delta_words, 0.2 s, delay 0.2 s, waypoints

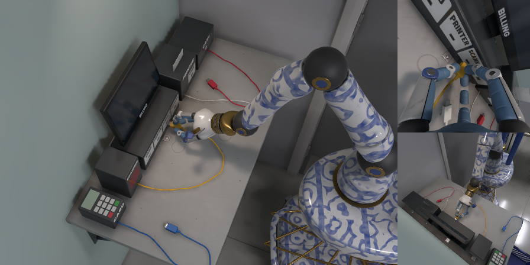R -67 1243 776, -78 54 32, 9 -41 91, 14, tips 0 -17 147, 9 5 144, -14 10 147. Camera 1300, 0 86 51, 100 0 0

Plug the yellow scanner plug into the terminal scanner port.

R left 8 away 4 tipaway 0 close 14t500506498i500500500m506492497
